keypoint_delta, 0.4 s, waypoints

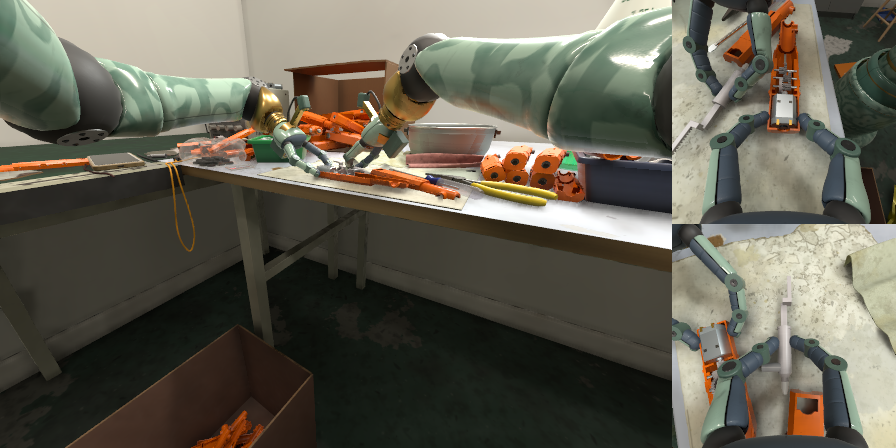R 29 84 433, -44 74 51, 76 0 64, 7, tips 0 -9 96, 0 9 97. L -22 83 407, 68 58 -45, -56 0 -83, 21, tips 0 16 96, 0 -16 96. Head 32 23. Camera 95, 0 39 92, 100 0 0

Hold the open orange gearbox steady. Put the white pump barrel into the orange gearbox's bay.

R512473486498500495486499489t500504499i500494498 L500500500508500512492500488t500488496i500518493
